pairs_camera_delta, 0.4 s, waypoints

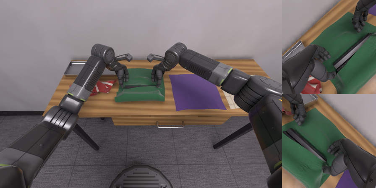R 83 -64 704, -11 82 56, -24 -57 78, 47, tips 15 16 124, 21 78 125, 4 77 125, -13 78 122, -28 80 110. L -94 -65 703, 12 82 56, -23 57 -79, 46, tips 15 -16 124, 21 -78 125, 4 -78 125, -12 -78 121, -27 -80 110. Base. Head 0 50. Camera 1379, 0 -61 -79

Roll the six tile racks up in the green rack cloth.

R: position x=-1 y=-19 z=+22 grip=-1 thumb thumb_x=+0 thumb_y=+0 thumb_z=+0 index index_x=+0 index_y=+0 index_z=+0 middle middle_x=+0 middle_y=+0 middle_z=+0 ring ring_x=+0 ring_y=+0 ring_z=+0 little little_x=+0 little_y=+0 little_z=+0 | L: position x=+1 y=-18 z=+22 grip=-1 thumb thumb_x=+0 thumb_y=+0 thumb_z=+0 index index_x=+0 index_y=+0 index_z=+0 middle middle_x=+0 middle_y=+0 middle_z=-1 ring ring_x=+0 ring_y=+0 ring_z=+0 little little_x=+0 little_y=+0 little_z=+0 | base forward=+0 left=+0 turn_left=+0.0
